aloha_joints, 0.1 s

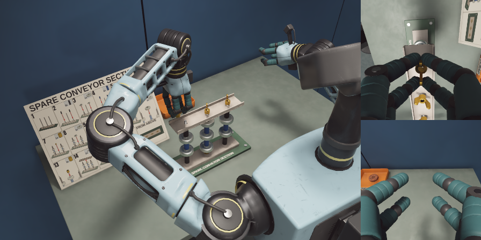R joints 26 33 -3 125 28 -80 108, 584 -278 291, 90 7 -44, 7 -100 -1, 30, tips 19 -23 131, 19 23 131, -19 24 131, -19 -23 131. L joints 111 33 -94 90 -73 98 58, 488 122 273, 0 1 -100, 100 1 0, 0, tips 19 7 130, 19 -8 131, -19 -7 131, -19 8 131. Torso joints 724. Base. Camera -211 439 941, 67 -31 -68, -45 -89 -4
[1.937, 0.568, -1.646, 1.564, -1.266, 1.702, 1.013, 0.00, 0.019, 0.007, 0.130, 0.019, -0.008, 0.131, -0.019, -0.007, 0.131, -0.019, 0.008, 0.131, 0.449, 0.584, -0.049, 2.178, 0.484, -1.393, 1.891, 0.26, 0.019, -0.023, 0.131, 0.019, 0.023, 0.131, -0.019, 0.024, 0.131, -0.019, -0.023, 0.131, 0.724, 0.000, 0.000, 0.000]

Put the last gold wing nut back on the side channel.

[1.914, 0.516, -1.654, 1.559, -1.273, 1.658, 1.125, 0.00, 0.019, -0.001, 0.126, 0.019, 0.007, 0.123, -0.019, 0.009, 0.123, -0.019, -0.007, 0.123, 0.449, 0.583, -0.050, 2.178, 0.485, -1.393, 1.890, 0.26, 0.019, -0.023, 0.131, 0.019, 0.022, 0.131, -0.019, 0.023, 0.131, -0.019, -0.023, 0.131, 0.724, 0.000, 0.000, -0.001]
